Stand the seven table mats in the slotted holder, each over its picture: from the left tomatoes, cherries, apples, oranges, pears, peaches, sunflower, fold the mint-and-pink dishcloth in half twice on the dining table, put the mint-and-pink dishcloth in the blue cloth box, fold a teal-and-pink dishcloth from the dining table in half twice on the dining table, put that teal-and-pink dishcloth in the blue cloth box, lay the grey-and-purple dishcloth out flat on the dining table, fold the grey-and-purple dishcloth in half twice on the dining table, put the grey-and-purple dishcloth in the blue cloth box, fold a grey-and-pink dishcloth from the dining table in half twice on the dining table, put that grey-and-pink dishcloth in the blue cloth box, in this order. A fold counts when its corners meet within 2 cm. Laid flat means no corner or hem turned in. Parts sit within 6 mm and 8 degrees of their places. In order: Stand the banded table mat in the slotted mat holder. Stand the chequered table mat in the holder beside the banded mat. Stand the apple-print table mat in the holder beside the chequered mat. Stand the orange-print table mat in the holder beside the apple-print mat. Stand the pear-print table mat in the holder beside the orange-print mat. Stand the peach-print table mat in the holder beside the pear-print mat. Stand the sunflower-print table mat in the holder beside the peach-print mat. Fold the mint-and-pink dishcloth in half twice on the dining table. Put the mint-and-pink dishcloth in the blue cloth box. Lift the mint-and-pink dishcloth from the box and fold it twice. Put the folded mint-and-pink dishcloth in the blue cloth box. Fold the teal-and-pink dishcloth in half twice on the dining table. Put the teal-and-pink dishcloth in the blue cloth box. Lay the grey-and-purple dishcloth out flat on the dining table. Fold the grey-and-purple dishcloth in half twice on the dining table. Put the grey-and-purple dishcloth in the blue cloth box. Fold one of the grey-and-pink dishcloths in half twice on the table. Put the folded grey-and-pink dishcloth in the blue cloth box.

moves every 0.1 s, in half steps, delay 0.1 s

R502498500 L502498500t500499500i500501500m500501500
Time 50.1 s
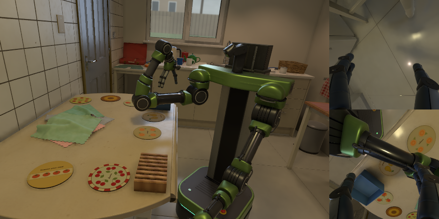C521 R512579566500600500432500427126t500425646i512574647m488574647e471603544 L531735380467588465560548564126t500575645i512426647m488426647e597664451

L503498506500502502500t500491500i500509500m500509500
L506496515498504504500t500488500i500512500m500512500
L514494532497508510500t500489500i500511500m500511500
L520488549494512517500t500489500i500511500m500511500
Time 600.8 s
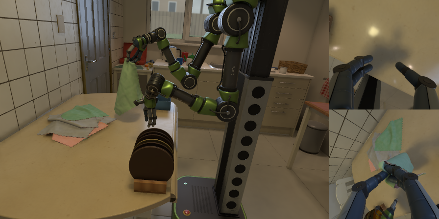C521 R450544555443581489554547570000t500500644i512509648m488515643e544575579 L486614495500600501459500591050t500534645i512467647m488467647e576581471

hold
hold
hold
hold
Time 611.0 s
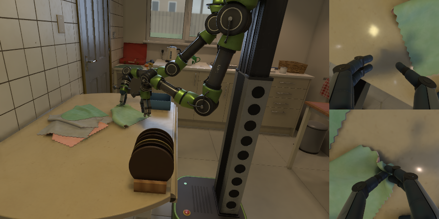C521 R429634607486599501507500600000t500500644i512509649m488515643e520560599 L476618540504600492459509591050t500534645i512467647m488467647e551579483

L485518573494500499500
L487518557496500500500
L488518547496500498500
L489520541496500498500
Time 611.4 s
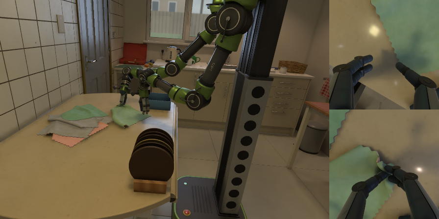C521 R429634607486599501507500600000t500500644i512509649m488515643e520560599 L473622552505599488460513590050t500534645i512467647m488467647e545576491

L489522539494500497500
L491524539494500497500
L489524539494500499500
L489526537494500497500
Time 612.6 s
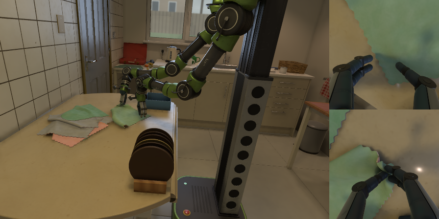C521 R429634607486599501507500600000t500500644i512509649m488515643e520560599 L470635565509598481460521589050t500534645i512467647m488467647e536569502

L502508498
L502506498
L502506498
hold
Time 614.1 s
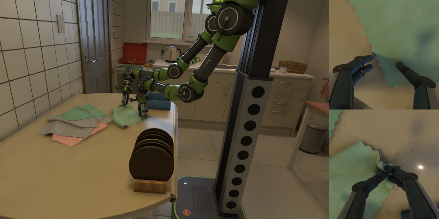C521 R435633605488599501513501599000t500500644i512509649m488515643e526565597 L472636562508598482458520589052t500536646i512467647m488467647e539572498

R550498486498516498500 L527504457498496498500
R554498484498516498500 L528504455498496500500t500498500
R558498483498518496500 L530504453498494500500t500497500
R563498481498518496500 L532504452498494500500
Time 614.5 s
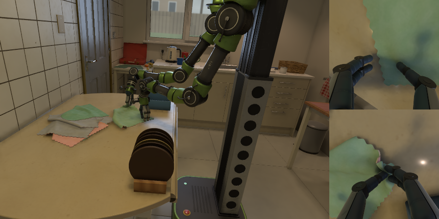C521 R444633603489599501522502598000t500500644i512509649m488515643e536571594 L476636555509598483456519588051t500535646i512467647m488467647e545575492

R565498480498518496500 L532504452498494498500
R567498478498520496500 L530504451498494498500
R569498476497520496500 L530504451498494498500
R572500474497520496500 L532504450498494498500t500498499
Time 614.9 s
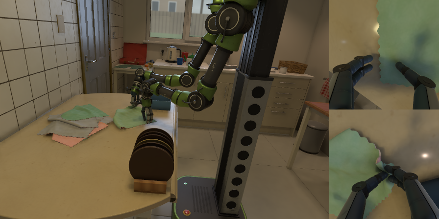C521 R455633599492600501533502594000t500500644i512509649m488515643e548576590 L481636547509598483452519586050t500534646i512467647m488467647e551578487

R574500473498520496500 L532504450498494500500
R574498473498522496500 L532504452498492500500
R576498471498522496500 L530502453498492500500
R576498471498520496500 L530502455498492498500t500500501
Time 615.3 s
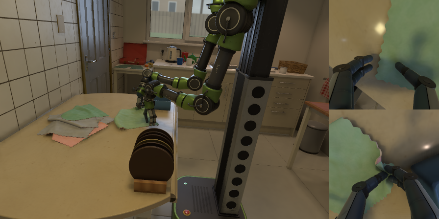C521 R468633595494600500545503589000t500500644i512509649m488515643e562580586 L486637539510598483449519584049t500533645i512467647m488467647e557580481

R574500471498520496500 L527502457498494498500
R572500470498520496500 L527502459498494500500t500501501
R570500470498520496500 L527502461498494500500
R570498470500520496500 L527504461498494500500
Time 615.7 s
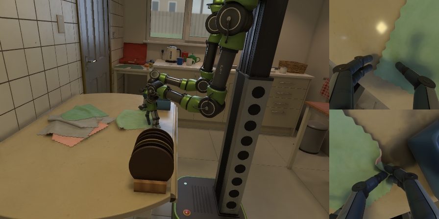C521 R480633590496600500555502583000t500500644i512509649m488515643e575581582 L490636533511598484446519582050t500534646i512467647m488467647e563581476

R566498470500518498500 L526504465498494498500
R564498472500518498500 L524504467
R558500473500516498500 L524504469498496498500
R553500474498516496500 L521504472498496498500
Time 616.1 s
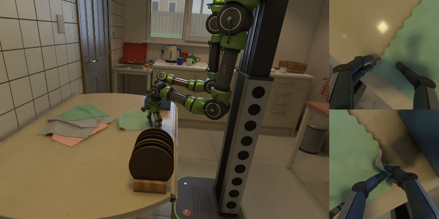C521 R491633585498600500564501577000t500500644i512509649m488515643e588580579 L493636528511598484444519580050t500535646i512467647m488467647e568581473

R541498475498514496500 L513504475496494500500t500499500
R531498478498512498500 L503504478
R521498480500510498500 L496504481498496500500
R514500484500508498500 L494504483
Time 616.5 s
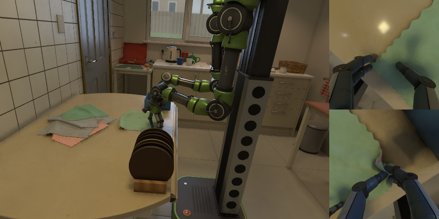C521 R497633581500600500570501572000t500500644i512509649m488515643e594579578 L494636524512598484441520579049t500534645i512467647m488467647e570581471

R507500489500506498500 L495504487498498498500
hold
L500502496
Lt500501500
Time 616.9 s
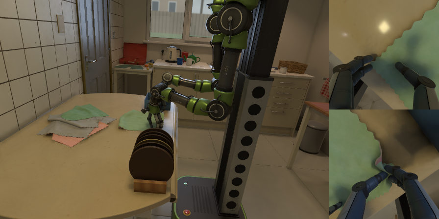C521 R498633580501600500572500570000t500500644i512509649m488515643e595579579 L494636523512598484441520578049t500533645i512467647m488467647e569581471

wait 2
L502500498
L502498498500500500500t500502501
L504494502504498502500
L505492507509496507500
L506494513516494514500
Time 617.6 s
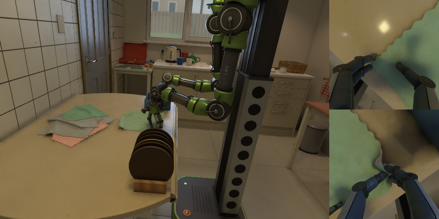C521 R498633580501600500572500570000t500500644i512509649m488515643e595579579 L494636524510599487440517578051t500535646i512467647m488467647e570581471

L510500515522494519500
L510504513522494519500t500499500
L509506511520494517500
L505508509513496512500
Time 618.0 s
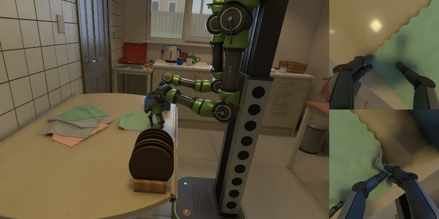C521 R498633580500600500572500570000t500500644i512509649m488515643e595579579 L495636527502600498436502577050t500535646i512467647m488467647e577581466

L503510504507498507500
L504510502
L502508500
L502506500
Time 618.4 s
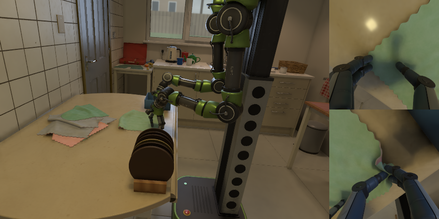C521 R498633580501600500572500570000t500500644i512509649m488515643e595579579 L495638527499600501435498576050t500534646i512467647m488467647e579580465

hold
hold
L498506504t500495499i500504500m500504500
L495506507t500494499i500505500m500505500
L493504509t500494500
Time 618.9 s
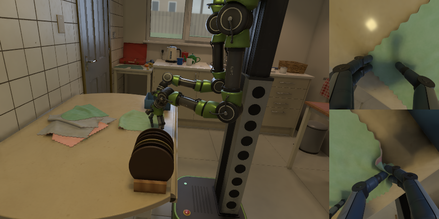C521 R498633580500600500572500570000t500500644i512509649m488515643e595579579 L495638528499600501435498576046t500531645i512468647m488468646e578580465

L495504507t500495500i500505500m500505500
L495504507t500495500i500505500m500505500
L495504507t500495500i500505500m500505500
L495504507t500495500i500505500m500505500
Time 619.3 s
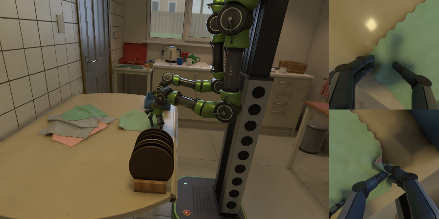C521 R498633580500600500572500570000t500500644i512509649m488515643e595579579 L494638529499600501436499576036t500525645i512471647m488471646e577581466

L495504507t500495500i500505500m500505500
L495504505t500495500i500505500m500505500
L495504505t500495500i500505500m500505500
L495504505502500500500t500495500i500505500m500505500
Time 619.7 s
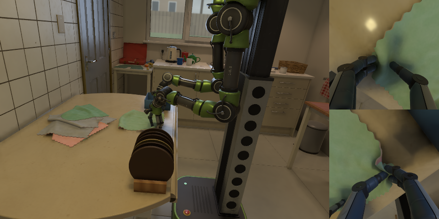C521 R498633580500600500572500570000t500500644i512509649m488515643e595579579 L493638530499600501436498576026t500519645i512476646m488476646e576581467

L495504505t500495500i500505500
L495504505t500495500i500505500m500504500
L495504505t500495500i500505500m500504500
L497504506t500495500i500505500m500504500
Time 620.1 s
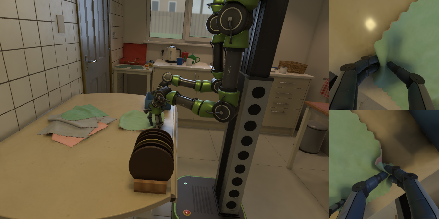C521 R498633580500600500572500570000t500500644i512509649m488515643e595579579 L492638531499600502436498576015t500513646i512481646m488480646e575581468

L498504504t500495500i500504500m500504500
Lt500495500i500504500m500504500
Lt500495500i500504500m500504500
Lt500495500i500504501m500504501
